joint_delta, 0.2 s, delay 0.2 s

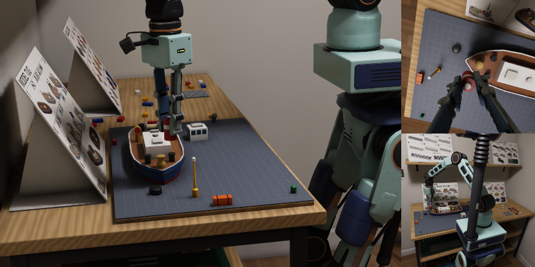R joints -19 44 16 85 -14 53 9, 526 283 964, 1 1 -100, 51 -86 0, 24. Torso joints 416. Base. Camera 646 1595 1321, -13 -95 -28, -99 15 -4

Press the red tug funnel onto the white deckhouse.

R585463477575516461473476 B500500500
